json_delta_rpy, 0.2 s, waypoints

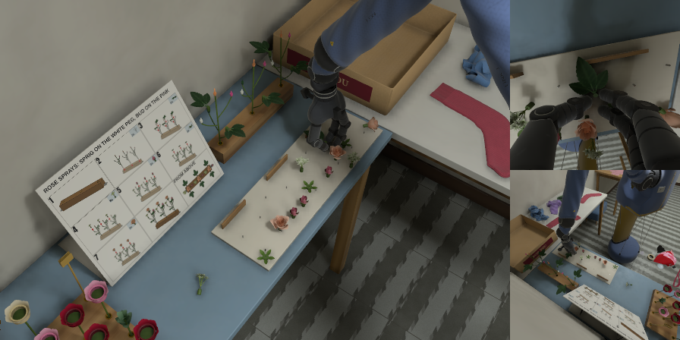R 188 -934 34, -12 9 -99, -94 -32 8, 10, tips 0 -16 176, 15 16 178, -15 16 178. Base. Camera 730 -60 1183, -22 -58 -78, -94 35 0

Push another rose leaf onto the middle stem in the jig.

{"arm": {"position": {"x": -0.8, "y": 0.3, "z": -2.3}, "rotation": {"roll": 0.0, "pitch": 0.3, "yaw": -0.1}, "grip": 0.07, "thumb": {"thumb_x": 0.0, "thumb_y": 0.1, "thumb_z": 1.4}, "index": {"index_x": 0.0, "index_y": -2.1, "index_z": 0.0}, "middle": {"middle_x": 0.0, "middle_y": -2.1, "middle_z": 0.0}}}
